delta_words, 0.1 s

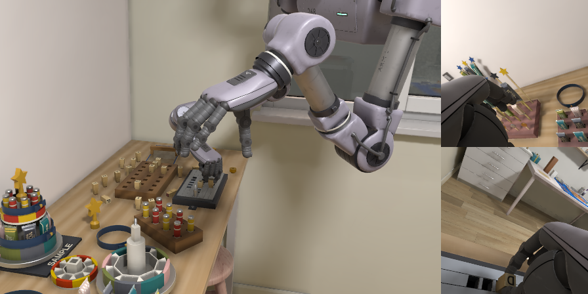R -6 565 1285, 5 100 0, 85 -4 -52, 3, tips 14 34 124, 22 59 125, 5 44 63, -12 42 56, -28 39 51. L 2 226 640, -16 99 -6, 92 17 35, 96, tips 15 12 123, 26 -105 124, 5 -106 125, -16 -106 122, -40 -102 103. Base. Camera 620, 2 33 94, 100 -5 0

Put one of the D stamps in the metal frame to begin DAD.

R down 5 tipaway 0 close 3t503514496i499488495m500500500r500500500l500500500 L right 0 B500500500
